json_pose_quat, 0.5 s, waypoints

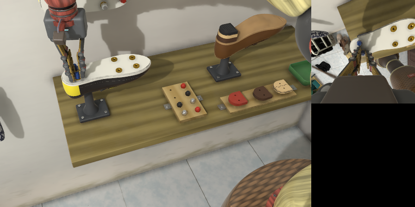R 645 263 191, 0 0 -100, -39 -92 0, 14. Camera -60 391 787, 61 -32 -72, -45 -89 1
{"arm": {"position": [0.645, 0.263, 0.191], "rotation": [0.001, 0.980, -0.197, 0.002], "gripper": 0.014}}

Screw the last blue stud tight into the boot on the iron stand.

{"arm": {"position": [0.646, 0.264, 0.191], "rotation": [0.000, 0.981, -0.195, 0.002], "gripper": 0.029}}
